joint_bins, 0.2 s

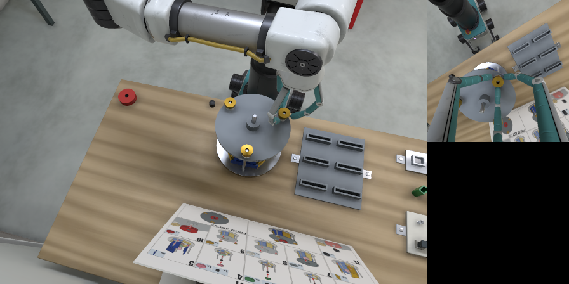R joints 97 13 -83 100 -87 97 -129, 415 95 150, 0 0 -100, 81 59 0, 32, tips 0 -22 200, 19 11 200, -20 11 199. Torso joints 293. Camera 782 75 738, -37 -17 -91, -35 94 -3

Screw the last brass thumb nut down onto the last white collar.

127 128 129 127 127 129 54 47 128 128 128 128 128 128 128 128 128 128
